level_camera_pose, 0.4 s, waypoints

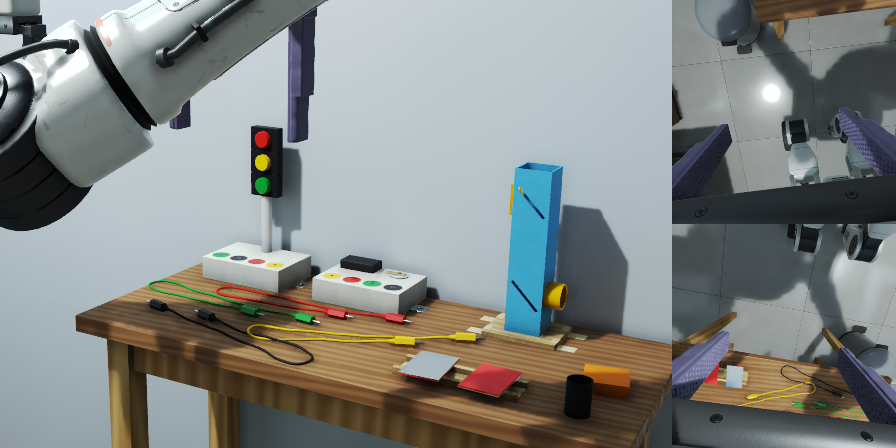R -96 157 971, 0 100 0, -89 0 46, 128. L -402 203 1147, 0 100 0, 89 0 -45, 128. Base. Camera 493, 1 26 97, 100 -2 0
R476539493500600500411500546128 L400551537500600500589500455128 B500500500

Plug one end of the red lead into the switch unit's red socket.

B509500500
